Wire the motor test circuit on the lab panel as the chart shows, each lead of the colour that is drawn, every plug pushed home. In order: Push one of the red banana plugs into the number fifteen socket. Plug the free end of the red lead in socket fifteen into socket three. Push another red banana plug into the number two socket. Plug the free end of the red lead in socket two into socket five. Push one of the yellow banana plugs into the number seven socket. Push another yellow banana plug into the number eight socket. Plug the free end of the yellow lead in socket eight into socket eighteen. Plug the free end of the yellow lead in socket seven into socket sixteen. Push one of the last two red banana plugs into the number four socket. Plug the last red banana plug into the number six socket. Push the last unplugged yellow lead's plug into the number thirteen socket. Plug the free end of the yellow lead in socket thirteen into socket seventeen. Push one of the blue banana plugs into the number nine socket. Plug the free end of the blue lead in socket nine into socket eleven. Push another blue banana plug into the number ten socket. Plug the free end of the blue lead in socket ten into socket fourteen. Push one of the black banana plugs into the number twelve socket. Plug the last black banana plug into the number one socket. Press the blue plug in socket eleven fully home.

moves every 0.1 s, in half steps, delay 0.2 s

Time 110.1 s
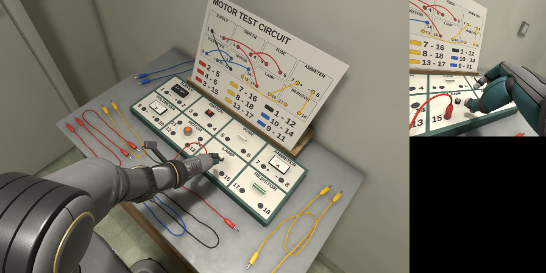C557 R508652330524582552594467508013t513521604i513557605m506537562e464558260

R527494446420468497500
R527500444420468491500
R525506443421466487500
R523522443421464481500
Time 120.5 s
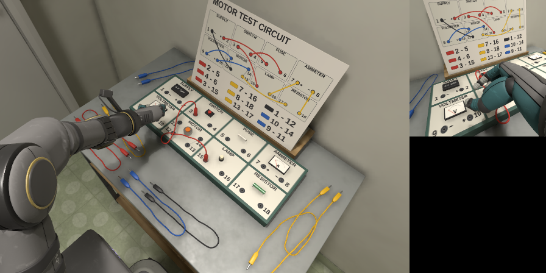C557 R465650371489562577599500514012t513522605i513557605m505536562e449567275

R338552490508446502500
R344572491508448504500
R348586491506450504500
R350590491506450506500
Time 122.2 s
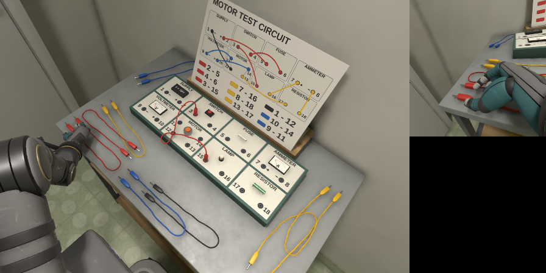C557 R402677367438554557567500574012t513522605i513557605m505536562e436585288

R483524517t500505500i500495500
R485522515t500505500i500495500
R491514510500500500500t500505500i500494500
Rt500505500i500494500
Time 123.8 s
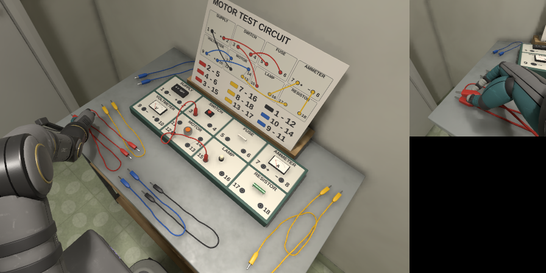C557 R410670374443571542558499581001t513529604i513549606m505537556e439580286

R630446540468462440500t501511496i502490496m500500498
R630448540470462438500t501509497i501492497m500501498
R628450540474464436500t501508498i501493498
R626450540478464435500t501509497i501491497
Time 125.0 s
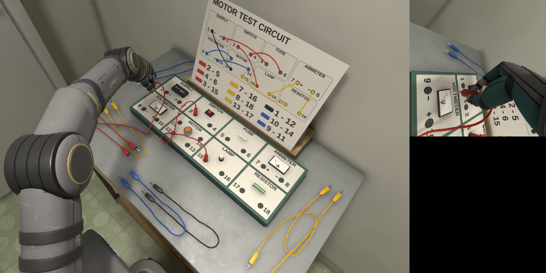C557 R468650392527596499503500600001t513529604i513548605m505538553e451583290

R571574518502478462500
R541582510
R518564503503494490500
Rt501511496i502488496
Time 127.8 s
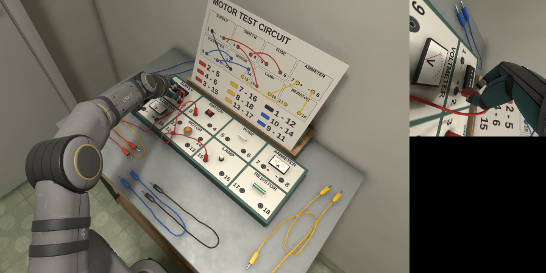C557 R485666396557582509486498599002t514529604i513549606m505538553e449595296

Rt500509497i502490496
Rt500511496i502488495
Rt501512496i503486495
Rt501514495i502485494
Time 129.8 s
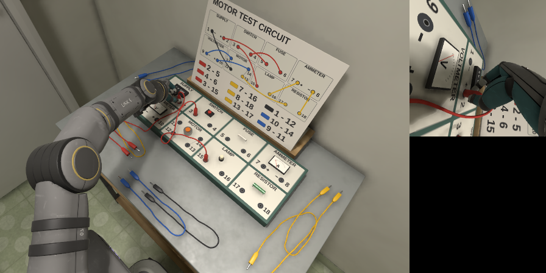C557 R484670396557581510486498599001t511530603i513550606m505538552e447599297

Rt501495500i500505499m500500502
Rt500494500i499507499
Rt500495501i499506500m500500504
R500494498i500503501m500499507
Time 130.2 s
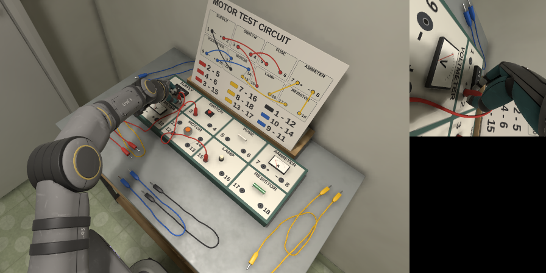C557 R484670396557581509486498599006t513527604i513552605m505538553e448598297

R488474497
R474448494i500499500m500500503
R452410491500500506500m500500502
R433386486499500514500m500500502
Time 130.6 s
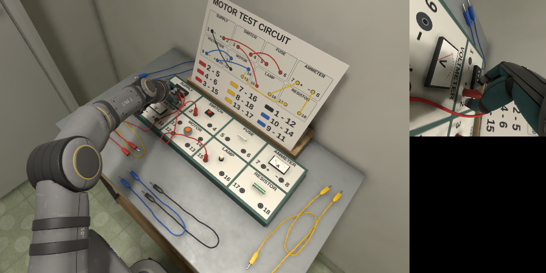C557 R484669396557581509486498599013t512522604i513558606m505537559e448598296

R411394481496500536500
R395420476491500558500
R384452471488498573500
R378474471487498583500
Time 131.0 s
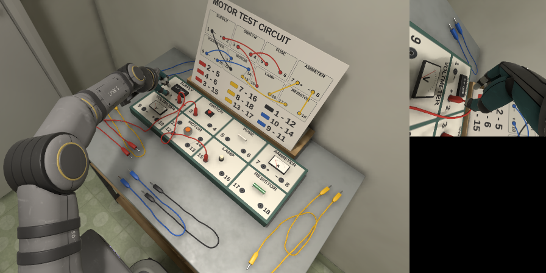C557 R475655395553585509486498599013t512522605i513557605m505536561e446588292

R376486471489498587500
R376492471489498589500
R378500471489498589500
R378508471487498589500
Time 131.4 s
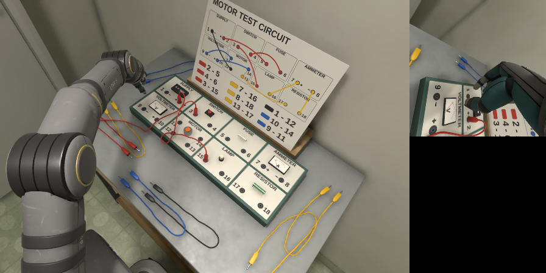C557 R457651390517599503487499599013t512522605i513557605m505537562e454580288

R378536471487498589500
R378566471487498589500
R385600473489498585500
R395618474489500578500
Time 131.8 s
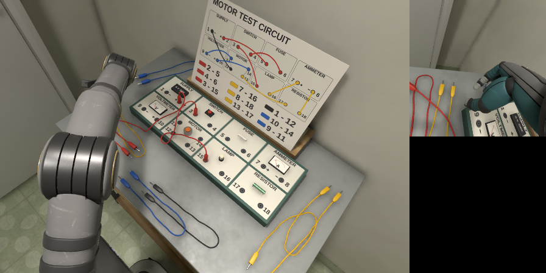C557 R436652385472596496486500599013t512522605i513557605m505537562e463581288

R417614479492502564500
R441598484493502548500
R466566492496502530500
R484538495
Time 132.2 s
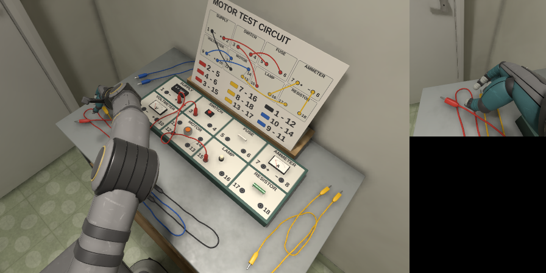C557 R418667381437577490485501599013t512522605i513557605m505537562e474596294

R494516498
hold
hold
hold
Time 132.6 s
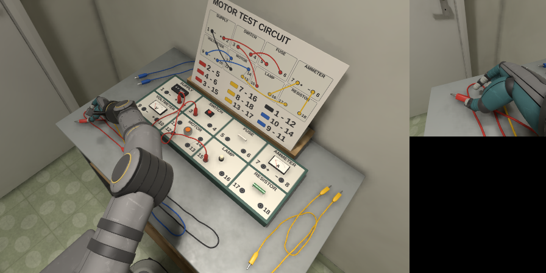C557 R413675380428569489485501599013t512522605i513557605m505537562e477607295

R496506498
R490514497
R482522495
R476526495t500503500i500497500
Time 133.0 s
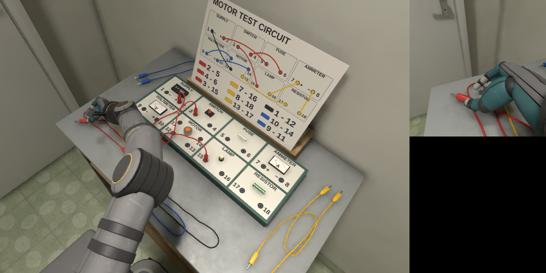C557 R413676380428568489485500599013t512522605i513557605m505537562e477607295

R476528495t500505500i500494500
R480526495t500505500
R488518497t500505500i500494500
Rt500501500
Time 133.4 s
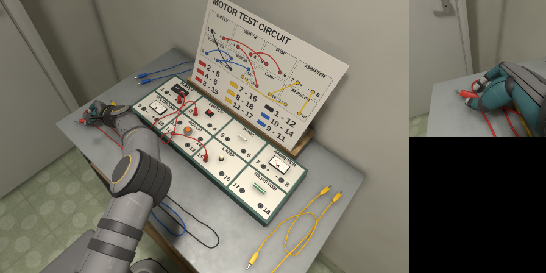C557 R410680379428568489485501599008t512525605i513554606m505537562e476610296

Rt501507498i501492498
R496506496500500500500t501514496i502486495m500500498
Rt502519493i504481492m500500497
R498500496
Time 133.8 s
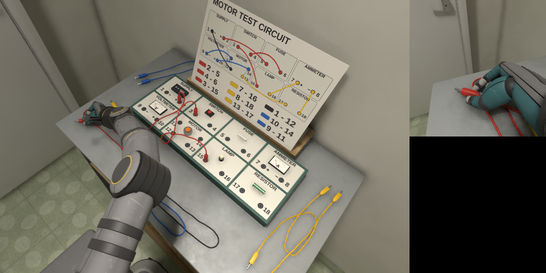C557 R409681380428568490486500599003t513528604i513550606m505537562e476611297

R504478496500502498500m500500497
R514452497500504494500i494486494m500500497
R547426491501508482500i491489495
R581406483502514470500m500500497
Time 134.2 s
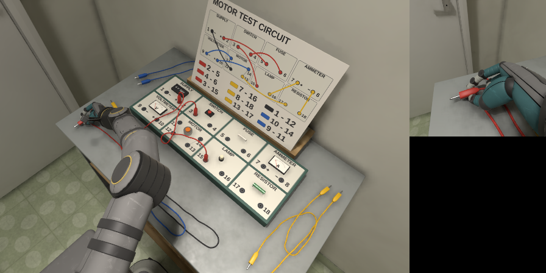C557 R409680379428569490486500599000t509532603i524544604m505537558e476611297

R612402477503518456500i497485493
R632402474503522448500
R640404472501524444500m500500498
R644406470499526442500
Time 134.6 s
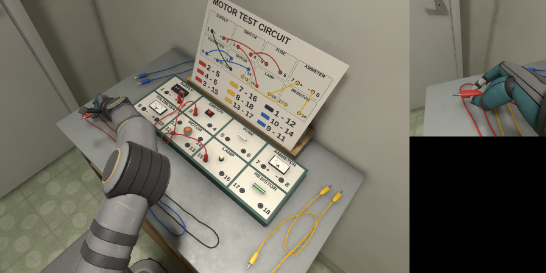C557 R420668377438579495493500600000t508531603i518548605m506537555e477595292

R648412471497528442500
R652422473496528440500
R658442473492530437500m500501499
R662462474490530435500
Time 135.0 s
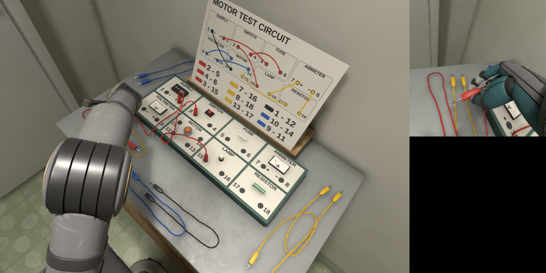C557 R442656374464593502506500600000t507533602i522545605m506537553e469574281

R664478472488530435500
R666488472486530435500t509513496
R666492474482530435500
R666494474480530435500
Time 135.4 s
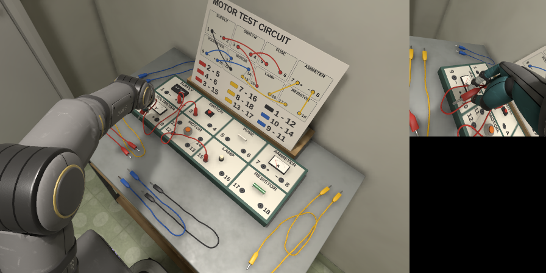C557 R466651370495600500521501598000t507534602i522545605m506538553e457567275

R666496476478530435500t510512496i494485493
R666496476476530434500
R668498476472528436500t507513495i494487494
R664504476472528438500
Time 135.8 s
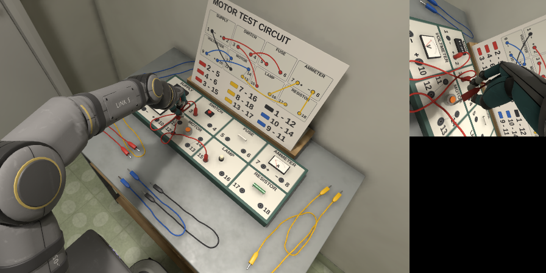C557 R492650366526596489536501593000t507534603i523544604m506538553e448570278

R650528479471526444500
R625556481477522455500i497485493
R585578489482514469500
R549582493491508481500
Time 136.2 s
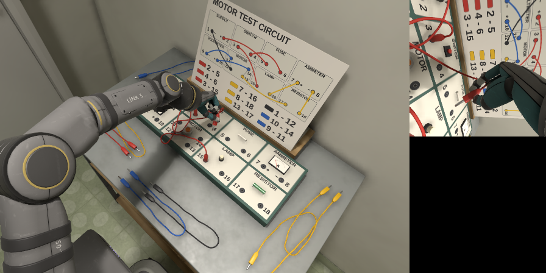C557 R517652362551581471549501587000t503534602i518546605m506538553e445581288

R522562495
Rt511511498i501489496
Rt510506500i500494498
hold
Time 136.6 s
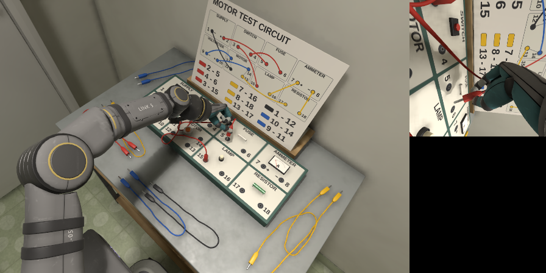C557 R525662361557574463554500584000t503532602i514546605m506538553e446594295

Rt507510498
Rt506511497i501492497
hold
R502500500
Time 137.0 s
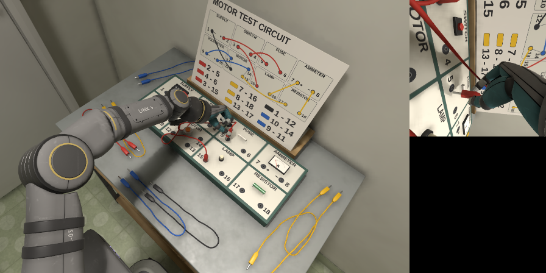C557 R525663361557573464554500584001t508529605i513547605m506538553e445595295

R504502504502500496500
R506504506502500494500
R508506508504500492500
R508508506504500494500
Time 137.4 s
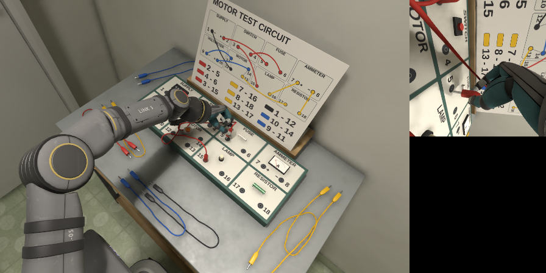C557 R525664361558573464554499584001t508529605i513548605m506538553e445596295

R508510504
R504510500
R502510498502500496500
R498510496506500492500
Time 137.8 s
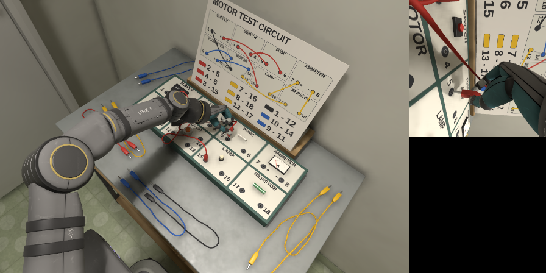C557 R526665363560572465554496584001t508529605i513548605m506538553e445598296

R494510494511500485500
R492510492515500477500
R490510491518500473500
R492510492517500477500t506512497i502489497
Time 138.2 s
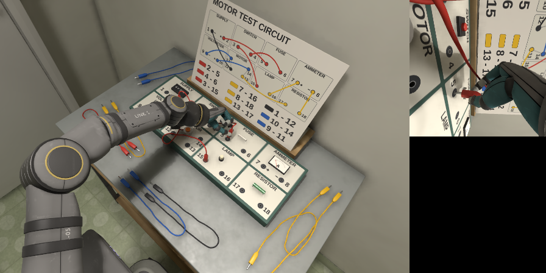C557 R526666362563570468553491584001t508529604i513548605m506538553e442601297

Rt506513496i502487495
R498504498506498492500t506515495i502485494
Rt506517494i503483493
Rt506519493i503482492
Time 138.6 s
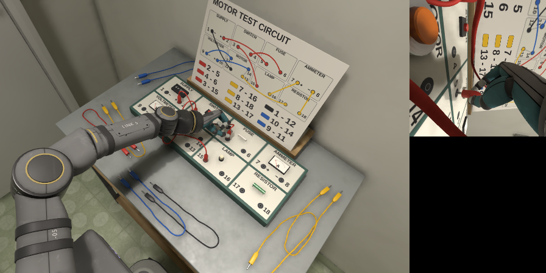C557 R525667361571565473552478583001t508530604i513548606m506538553e433609296

Ri504481492
hold
Rt506520492i501479490
R502502498t509531485i507470483m500500501
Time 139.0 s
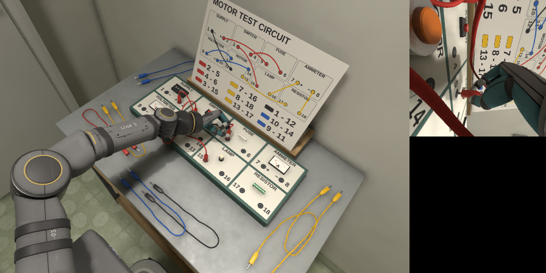C557 R525667361571565474551477583000t508530604i514548606m506538553e432610295

R502504498t510535481i508466478
R502508498t510535480i507466477
R502514498t510535480
R502518498i508465477m500500499
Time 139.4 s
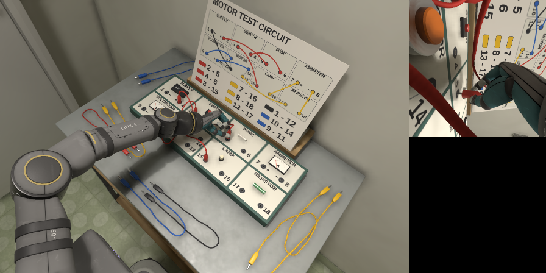C557 R525668361572565474551477583000t507531604i514547606m506538553e432611295

R502522498
R502526498
R502528498
hold
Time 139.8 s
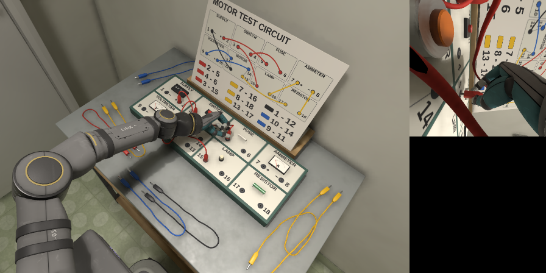C557 R524669362572565474551477583000t503532603i514547606m506538553e432612296

Rt516533482
R504510496t516526488i506472483m500500502
R504500496t514508498i502490495m500498503
R506498496t510492502i499507499m500499508
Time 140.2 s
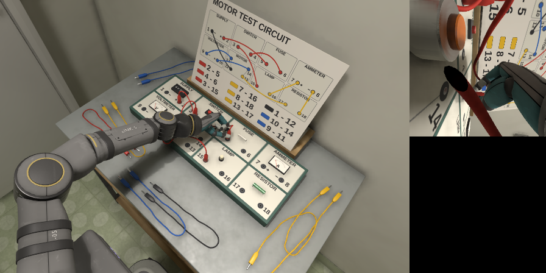C557 R524671362572564475551476583000t499534601i514546605m506538553e432614296

Rt510489503i499510500m500499508
R504498498t512489502i499511500
Rt510491501i499510501m500500502
Rt504497500i499507500m500500501
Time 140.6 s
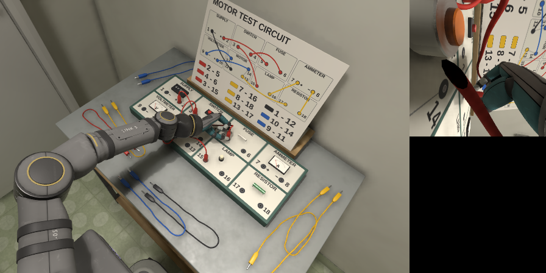C557 R525671361572565474551477583006t508526604i513553605m506536561e432613296

Rt499500500
hold
Ri500500501
R502492496492480504500i500499501
R500484492481458509500t500502500i500501500
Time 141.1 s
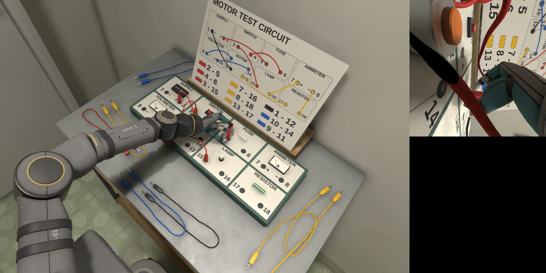C557 R525670361572565474551477583015t513521604i512561605m506536562e432612296

R499482490479454511500t500505500i501494500
Ri501493500
Rt500504500i500494500
R502498498498494502500t500504500i500494500
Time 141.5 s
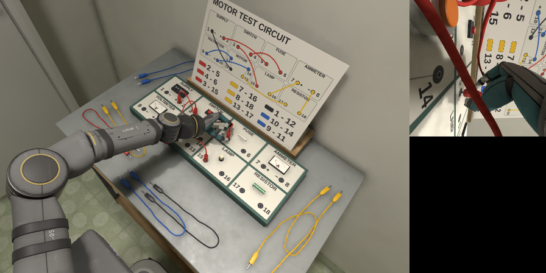C557 R525669361573565480539484591013t513523605i512560605m506536562e432607295

Rt500504500i500494500
Rt500504500i501494500
Rt500505500i501495500
Rt501511497i502488496
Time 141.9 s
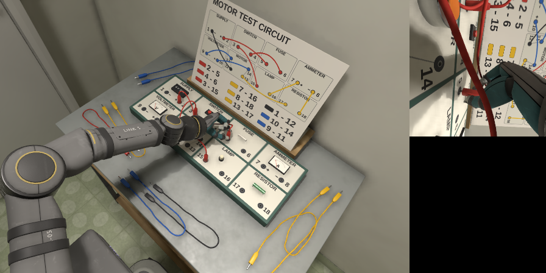C557 R524668361573566483532488594004t513528605i513552606m506536562e432604294

Rt503525490i505474488m500500498
Rt505536480i508463477m500500497
Rt505536479i508464477
Rm500500497
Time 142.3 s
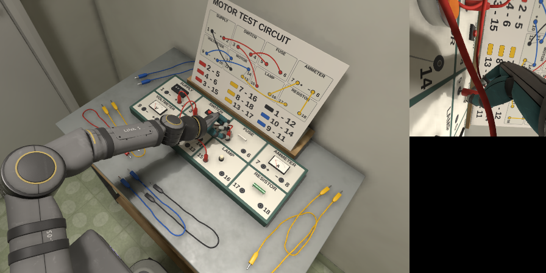C557 R524668361573566484532488594000t513530605i513549606m506536562e432604294

Rm500500497
hold
Rt505536479i508464477m500500497
hold
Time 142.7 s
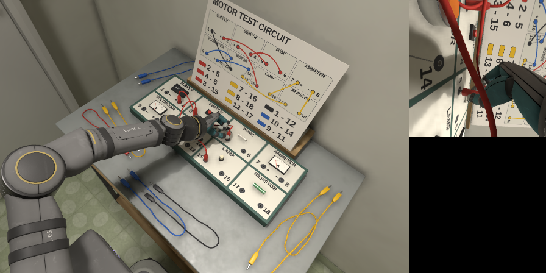C557 R524668361573566484532488594000t513531605i513548606m506536558e432604294

hold
R502500498i508463476m500500498
R502502498
R502508498
R502514498m500501499
R500520498
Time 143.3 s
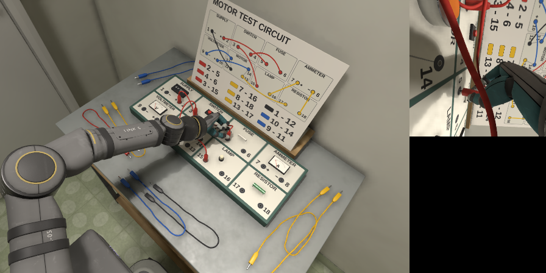C557 R524668361573566484532488594000t512531604i513549606m506536554e432604294

R502524498
R502526498
R502526498
hold
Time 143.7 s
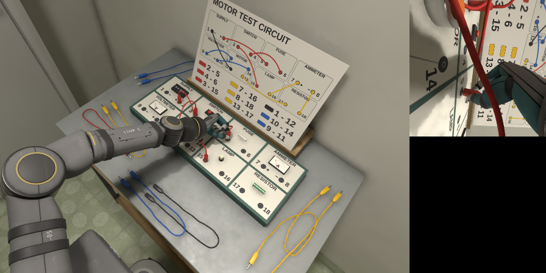C557 R524670361573566484532487594000t511532604i513549606m506537553e432606295

R504518498t508534480
R504508498t508528486i506469483m500500501
R506498498t506510496i502487494m500498503
R506494498t505493501i500504499m499500505
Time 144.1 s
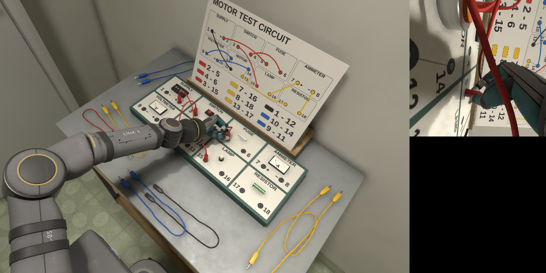C557 R524671361574566484532487594000t508532604i513549606m506537553e431608295

Rt505489501i500508499m499500507
R504496498t505489500i500508499
Rt503492500i500508499m500500504
Rt500497500i499505500
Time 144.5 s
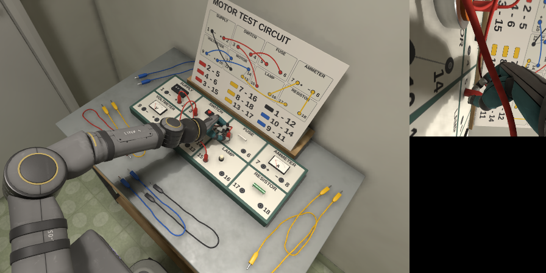C557 R524671360573566484532488594004t511527604i513552605m505537558e432607295

Rt499500500
hold
R492486502
R476466505t500501500
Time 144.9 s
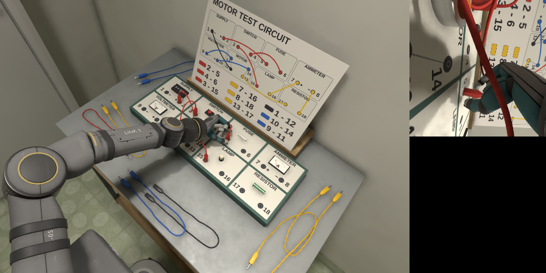C557 R524670360573566483532488594015t513521604i512559605m505537562e432606295

R461430508500504504500i500499500
R456396505502510508500
R480386495507524520500i500498501
R521400477512542531500
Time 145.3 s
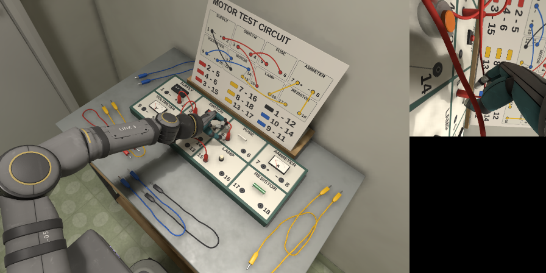C557 R521665361573567483533488594014t513522604i512559605m505537562e431603293

R562430462520556541500i500498500
R585460453525564546500
R593478447531566546500
R595490446536566542500
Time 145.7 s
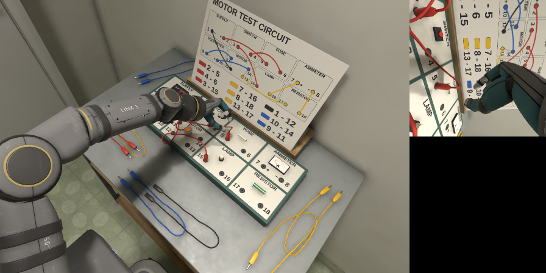C557 R523651358557578474553489584013t513522604i513558606m505537562e438586289

R596494444540566538500
R596496444542566535500
R594498443546566531500
R594500441548568527500
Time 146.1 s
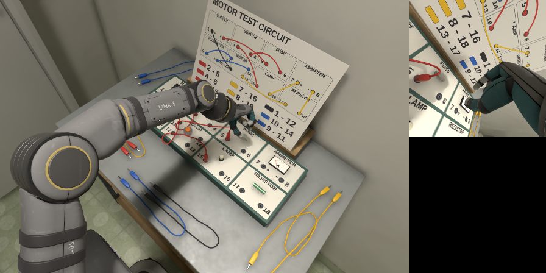C557 R536650350529592475581491559013t513522604i513557605m505537562e453581289

R592508441551568521500
R592520439551568517500
R590530439551568511500
R588538439554568505500
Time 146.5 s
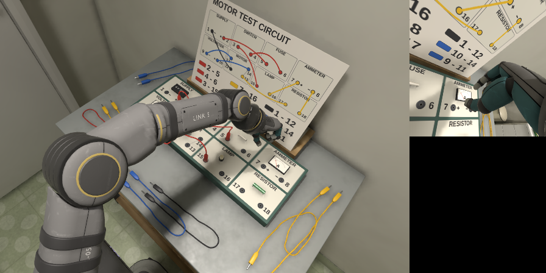C557 R549650342509599493597493525013t513522604i513557605m505537562e463580288

R586540441554568499500
R584542441554568495500
R584542441553566491500
R582544441551568487500
